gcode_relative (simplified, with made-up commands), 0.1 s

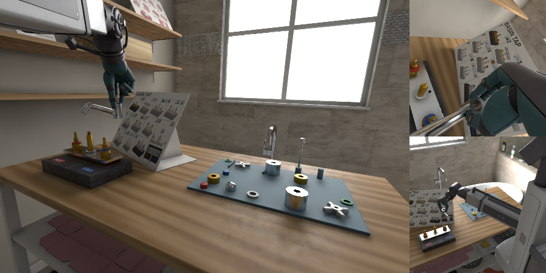R 553 420 227, -5 -1 -100, 78 63 -4, 19, tips 14 29 122, 24 62 123, 5 65 123, -7 29 64, -17 31 57. Base. Camera 172 -153 273, 83 52 -22, 54 -84 3

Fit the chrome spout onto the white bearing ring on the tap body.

G91 G1 X-11.3 Y20.3 Z-5.7 A0.0 B0.0 C0.0 S5.0
